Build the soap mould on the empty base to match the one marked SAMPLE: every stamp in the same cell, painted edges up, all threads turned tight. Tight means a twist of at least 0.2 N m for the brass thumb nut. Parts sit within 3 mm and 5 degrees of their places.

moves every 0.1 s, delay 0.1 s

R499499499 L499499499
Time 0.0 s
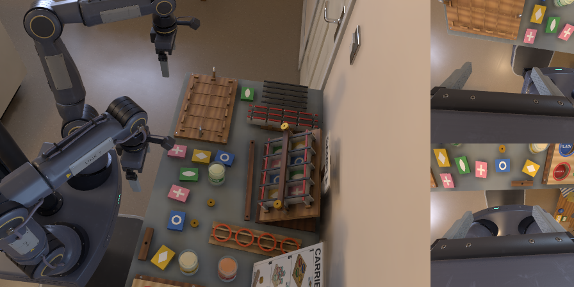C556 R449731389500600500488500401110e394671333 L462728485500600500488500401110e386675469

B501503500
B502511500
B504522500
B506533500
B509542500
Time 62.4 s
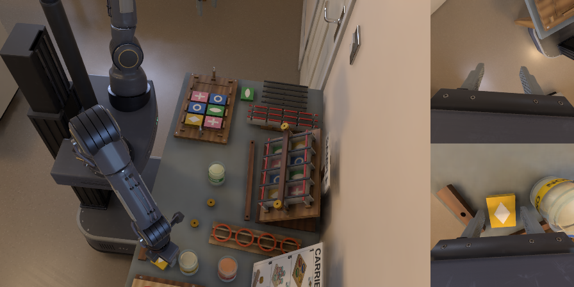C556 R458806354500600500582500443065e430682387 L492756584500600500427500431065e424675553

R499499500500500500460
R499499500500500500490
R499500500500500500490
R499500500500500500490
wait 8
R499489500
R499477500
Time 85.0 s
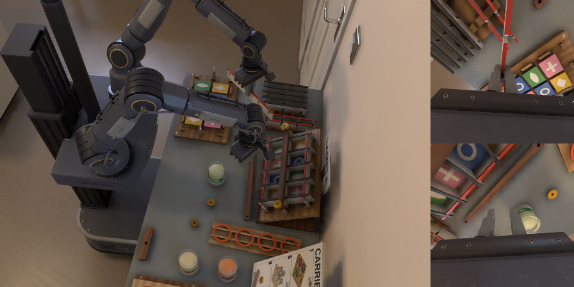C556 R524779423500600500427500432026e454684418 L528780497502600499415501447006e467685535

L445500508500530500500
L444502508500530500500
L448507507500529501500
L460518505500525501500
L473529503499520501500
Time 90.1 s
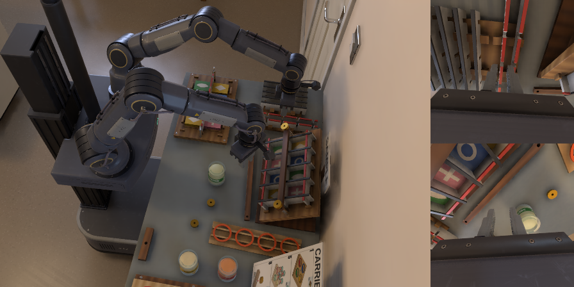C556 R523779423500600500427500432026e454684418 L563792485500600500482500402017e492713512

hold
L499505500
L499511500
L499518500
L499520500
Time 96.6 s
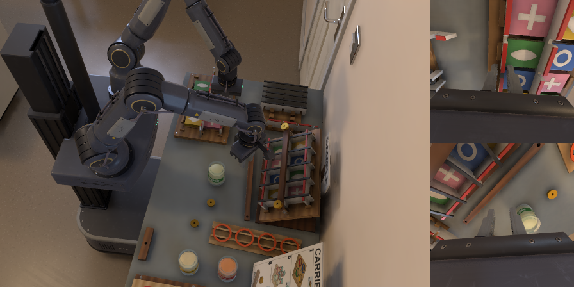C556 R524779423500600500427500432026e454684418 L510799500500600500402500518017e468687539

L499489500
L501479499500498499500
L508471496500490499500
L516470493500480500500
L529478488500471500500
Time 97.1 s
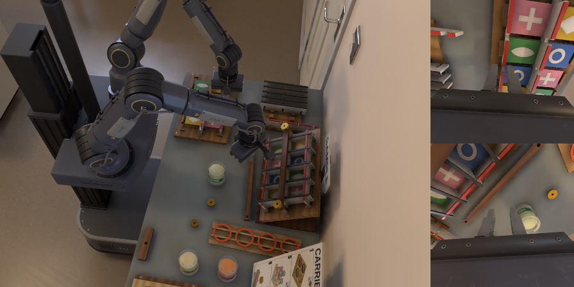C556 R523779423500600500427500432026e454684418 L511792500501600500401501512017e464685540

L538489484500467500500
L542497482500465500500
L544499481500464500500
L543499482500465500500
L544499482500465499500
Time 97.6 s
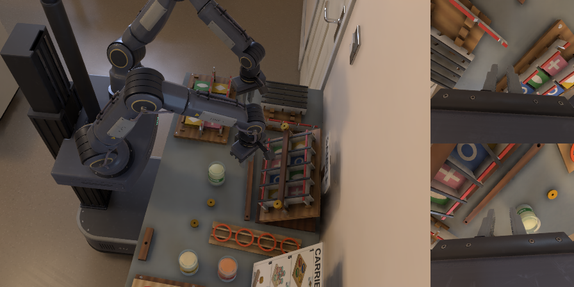C556 R524779423500600500427500432026e454684418 L531786491500600500411500455017e473690529

L544499482500465499500
L543500482500465499500
L541503483500466499500
L538507484500469499500
L527511489500475499500
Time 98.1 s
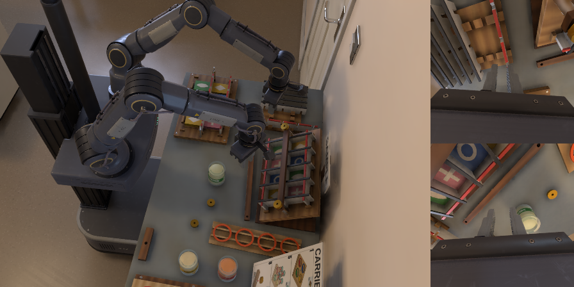C556 R524779423500600500427500432026e454684418 L554787482500600501455500411017e486704514

L515514494500482499500
L506509498499490499500
L501503500
L499499501500500499500
hold
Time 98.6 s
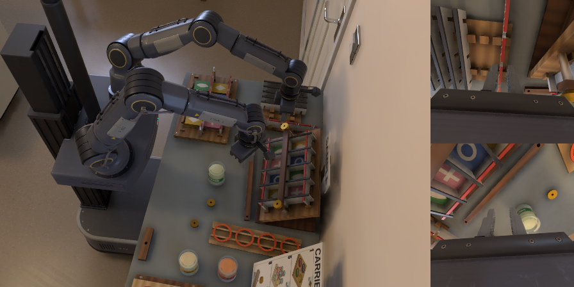C556 R524779423500600500427500432026e454684418 L562792478500600500482500402017e491714508

L499500500
L499505501
L499511501
L499517501
L499520501
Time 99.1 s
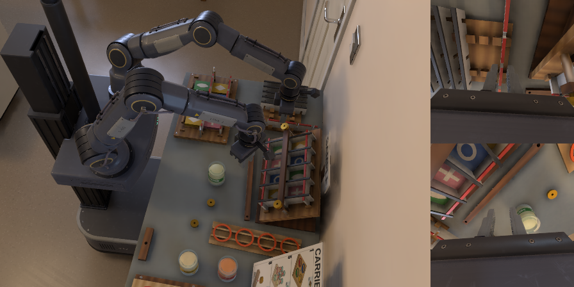C556 R523779423500600500427500432026e454684418 L562794478500600501482501402017e492714508

L498518501
L499513500
L499507500
L499503500
hold
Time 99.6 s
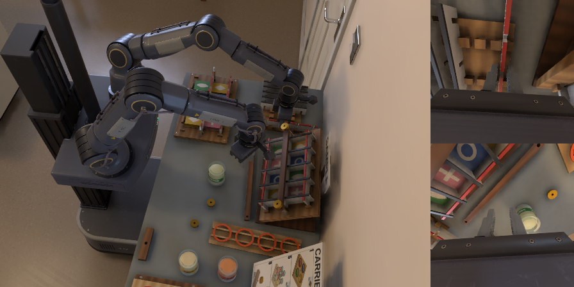C556 R524779423500600500427500432026e454684418 L562802478500600501482501402017e493717508

L499500501
L499500501500500500484
hold
L499499500
hold
hold
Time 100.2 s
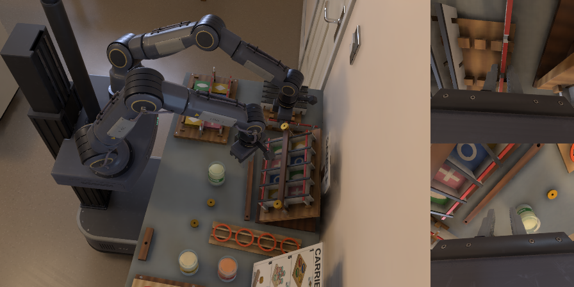C556 R524779423500600500427500432026e454684418 L562803478500600501482501402013e493717508

hold
hold
hold
L499489500
L498478500500501500500
L496464501500506500500
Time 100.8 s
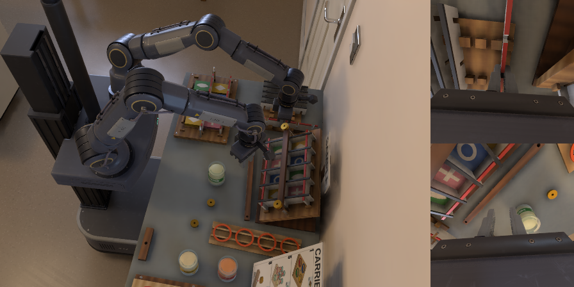C556 R524779423500600500427500432026e454684418 L562800478500600501482501402006e493717508

L490457503500511500500
L476459507500517500500
L460467512500522500500e474458526
L450478516500525501500
L446487517500525501500
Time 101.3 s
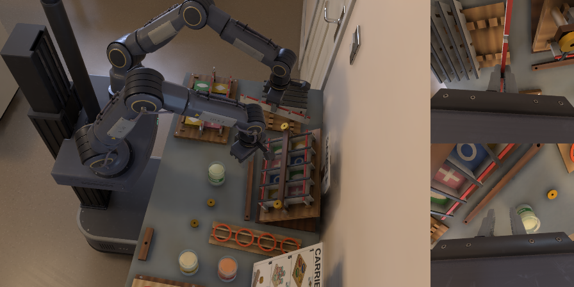C556 R523779423500600500427500432026e454684418 L550781482501600500455501411006e484701515

L445495517500525501500
L444498517500524501500
L443499517500525501500
L444499516500525500500
L444499517501525500500
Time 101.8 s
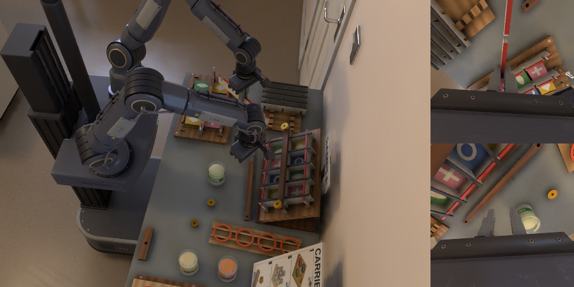C556 R524779423500600500427500432026e454684418 L521779491500600500420500440006e467685530

L444499517501524501500
L444499517500525501500
L445501517500525501500
L444504517500525500500
L447509516500524500500
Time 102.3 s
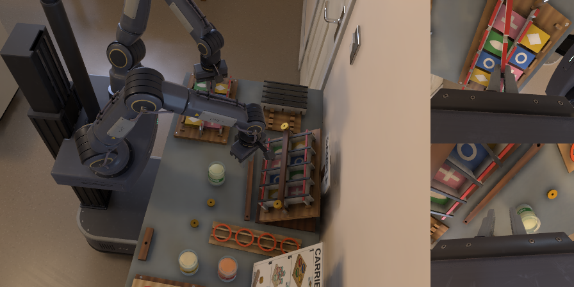C556 R523779423500600500427500432026e454684418 L493780500501600500402501481006e447677543

L454518513500523501500
L464526510501521501500
L479527506501515501500
L491522503500508500500
L497512501
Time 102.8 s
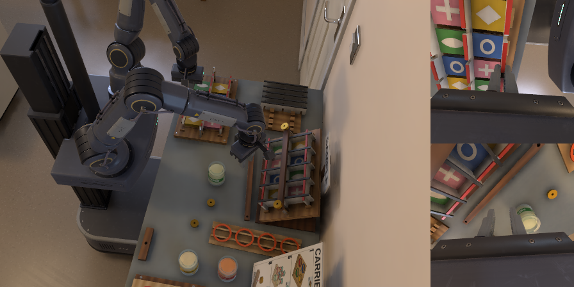C556 R524779423500600500427500432026e454684418 L475791506500600501401500516006e439676548

L499504500
L499499499500500500500
hold
L500500500
L500505500
L500509500
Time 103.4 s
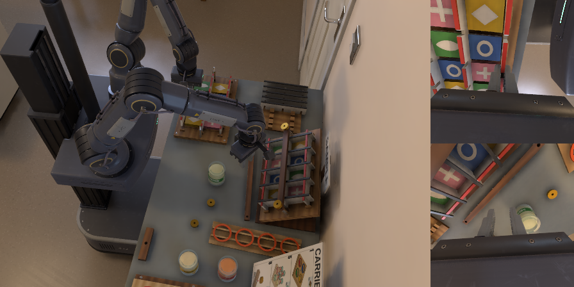C556 R523779423500600500427500432026e454684418 L475794506500600500402500518006e442676547

L499509500
L499506500
L500503500
L502500500
L502500500499500500500
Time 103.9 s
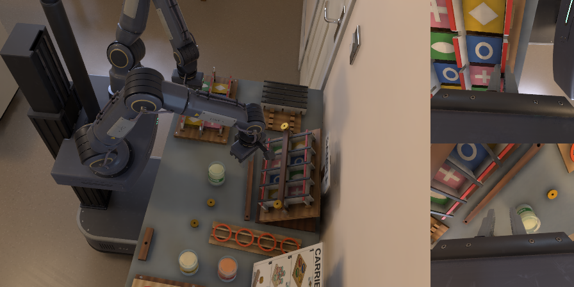C556 R524779423500600500427500432026e454684418 L475797506500600500402500518006e446677545

L500500500498500500500
L499500501498500500500
L499500502
L499502502501500500500
L499504501
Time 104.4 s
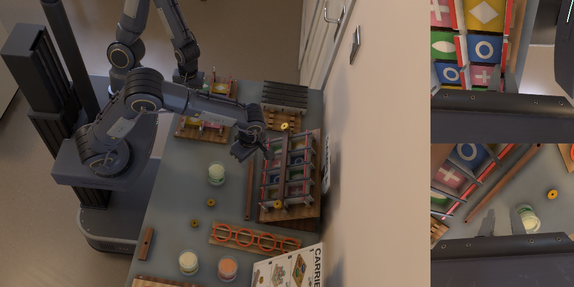C556 R523779423500600500427500432026e454684418 L475798507500600498402500518006e446677546

L499505500502500500500
L499504500
L499502500501500499500
hold
hold
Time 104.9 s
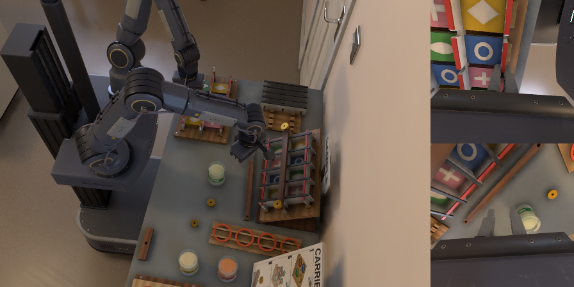C556 R524779423500600500427500432026e454684418 L475799506500600500402500518006e448678544

hold
L499500501501500500511
hold
hold
hold
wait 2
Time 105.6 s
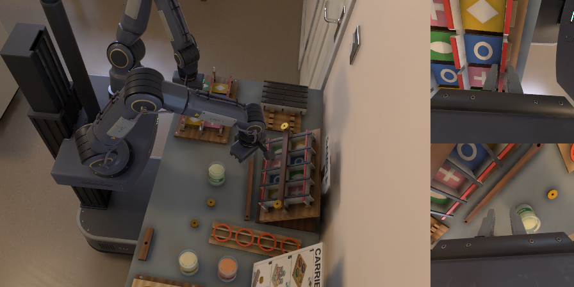C556 R524779423500600500427500432026e454684418 L475800507500600500402500517017e448678544

L499494500
L499485500
L503474499500496500500
L511466499500489500500
L524467498500482500500
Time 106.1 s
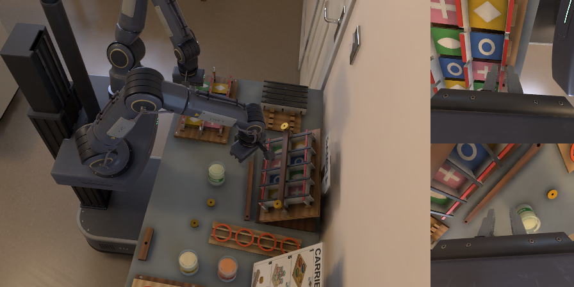C556 R523779423500600500427500432026e454684418 L476792507500600501401500513017e443676546

L539476497500477500500
L550487496500474501500
L555494496500473500500
L555498496500473500500
L555499496500473499500
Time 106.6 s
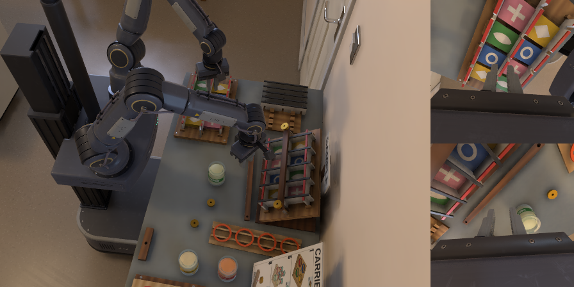C556 R524779423500600500427500432026e454684418 L500783505500600500405500470017e448678544

L555500496500473499500
L554500496500474499500
L555499496500474499500
L555499495500474499500
L555500496500474499500
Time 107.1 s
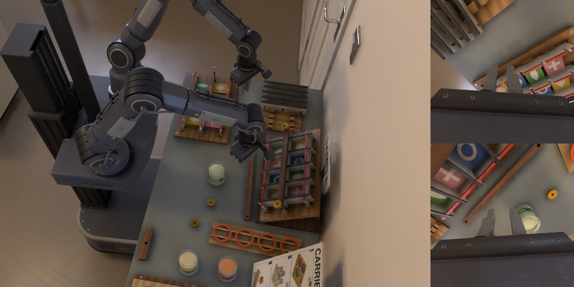C556 R524779423500600500427500432026e454684418 L529783502499600500430500429017e466685535

L555501496500474499500
L553504496500474499500
L549510496500475499500
L538516497500478499500
L523519499500484499500
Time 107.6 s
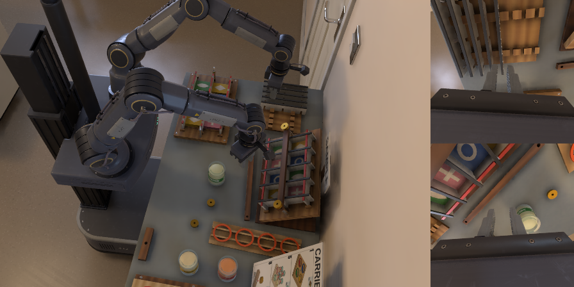C556 R524779423500600500427500432026e454684418 L556786500499600500469500405017e484700524

L510516500500490499500
hold
L499501500500499499500
L499499500
hold
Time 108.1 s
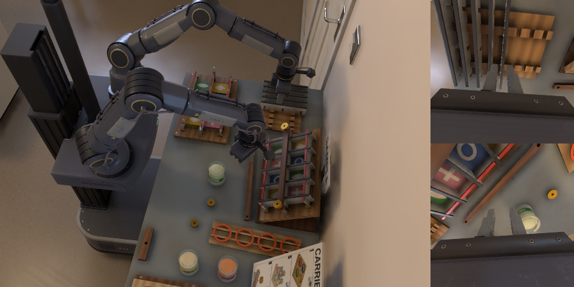C556 R523779423500600500427500432026e454684418 L561791499500600500481500402017e489707521

L499503500
L499509500
L499515500
L499519499
L499519499
